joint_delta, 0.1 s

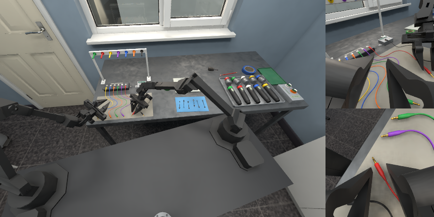R joints 43 61 55 43 62 83, 409 21 766, -31 54 -79, 86 50 1, 24. L joints 33 28 130 -15 -55 161, 457 166 870, 69 -69 -24, -71 -57 -40, 22. Camera -137 -21 1497, 57 -17 -81, -29 -96 0

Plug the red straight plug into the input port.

R500502500503496497500 L500500500500500500499
